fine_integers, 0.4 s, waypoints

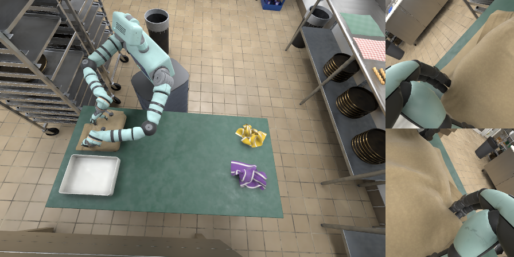R 539 91 59, 0 -1 -100, 98 -20 0, 65, tips 12 0 104, 17 78 105, 3 78 105. L 656 219 62, 0 0 -100, -75 66 0, 60, tips 12 -3 104, 17 -76 105, 4 -76 106. Base. Camera 458 872 1147, -32 -29 -90, -77 64 7
53894,9056,5895,24306,19860,-76,6523,1218,25,10400,1739,7828,10506,331,7787,10527,65619,21873,6193,12910,-28621,-11,6050,1243,-280,10443,1736,-7582,10522,380,-7597,10565,0,0,0

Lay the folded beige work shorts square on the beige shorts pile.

53891,9061,5892,24308,19862,-79,4831,1227,1047,10406,1748,6833,10508,335,6964,10528,65611,21886,6186,12911,-28621,-26,4673,1253,-1074,10447,1732,-6806,10520,352,-6795,10535,-3,3,-1
